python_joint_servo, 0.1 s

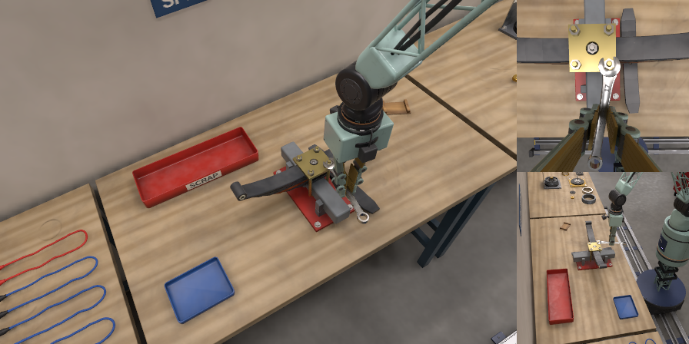R joints -13 28 123 1 29 21, 628 139 167, 0 1 -100, -16 -99 -1, 17. Torso joints 158. Base. Camera 224 538 960, 57 -23 -79, -48 -87 -9
arm.servo_j([-0.221, 0.480, 2.143, 0.023, 0.512, 0.362])
arm.gripper.move(0.017)
torso.move(0.158)
base.move(0.000, 0.000, 0.000)

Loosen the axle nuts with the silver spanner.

arm.servo_j([-0.188, 0.473, 2.156, 0.002, 0.506, 0.095])
arm.gripper.move(0.000)
